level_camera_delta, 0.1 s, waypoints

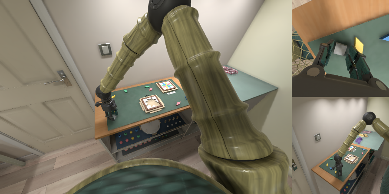R -249 597 440, 0 100 0, 25 0 97, 46. Base. Camera 641, 0 68 73, 100 0 0

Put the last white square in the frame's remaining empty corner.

R500504499500499500500 B500500500
